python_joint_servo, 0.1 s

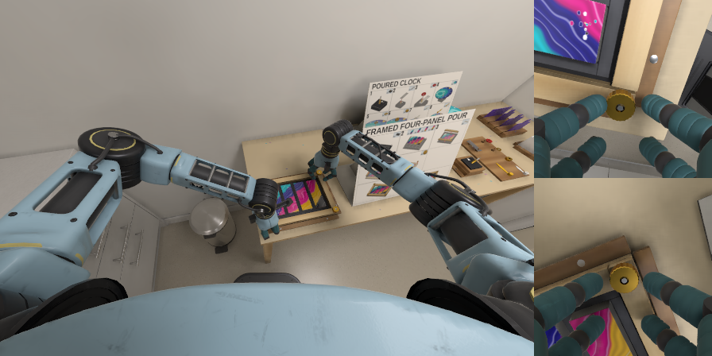R joints 50 34 -62 76 58 -86 134, 526 -214 45, -1 0 -100, -16 -99 0, 28, tips 19 -22 131, 19 22 131, -19 22 131, -19 -22 131. L joints 78 16 -115 108 -111 67 -56, 318 5 39, 0 -1 -100, -91 -42 1, 24, tips 19 21 131, 19 -19 130, -19 -21 131, -19 21 131. Torso joints 761. Base. Head 0 57. Camera 123 -1 647, 54 0 -84, 0 -100 0
right.servo_j([0.878, 0.589, -1.077, 1.326, 1.013, -1.499, 2.345])
right.gripper.move(0.028)
right.move_thumb(0.019, -0.022, 0.131)
right.move_index(0.019, 0.022, 0.131)
right.move_middle(-0.019, 0.022, 0.131)
right.move_ring(-0.019, -0.022, 0.131)
left.servo_j([1.366, 0.279, -1.998, 1.891, -1.933, 1.178, -0.981])
left.gripper.move(0.024)
left.move_thumb(0.019, 0.021, 0.131)
left.move_index(0.019, -0.019, 0.130)
left.move_middle(-0.019, -0.021, 0.131)
left.move_ring(-0.019, 0.021, 0.131)
torso.move(0.761)
base.move(0.000, 0.000, 0.000)
head.move(0.001, 1.001)

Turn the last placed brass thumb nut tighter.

right.servo_j([0.878, 0.589, -1.076, 1.314, 1.017, -1.494, 2.335])
right.move_ring(-0.019, -0.023, 0.131)
left.servo_j([1.370, 0.267, -2.003, 1.885, -1.923, 1.200, -0.977])
left.gripper.move(0.014)
left.move_thumb(0.019, 0.014, 0.131)
left.move_index(0.019, -0.020, 0.131)
left.move_middle(-0.019, -0.015, 0.131)
left.move_ring(-0.019, 0.015, 0.131)
head.move(0.004, 1.000)
